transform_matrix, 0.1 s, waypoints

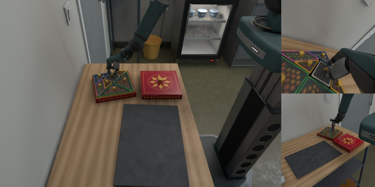R 686 -210 895, 16 14 -98, 81 -58 5, 3, tips 15 35 125, 15 60 126, 7 45 65. Base. Camera 604 692 1564, -6 -74 -67, -100 7 2
matrix: 0.560 0.812 0.163 0.686 0.801 -0.581 0.145 -0.210 0.212 0.050 -0.976 0.895; gripper: 0.003; thumb: 0.015 0.035 0.125; index: 0.015 0.060 0.126; middle: 0.007 0.045 0.065
base: 0.000 0.000 0.000

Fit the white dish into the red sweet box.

matrix: 0.558 0.814 0.164 0.686 0.802 -0.579 0.147 -0.210 0.215 0.049 -0.975 0.893; gripper: 0.008; thumb: 0.015 0.030 0.125; index: 0.015 0.065 0.126; middle: 0.007 0.045 0.064
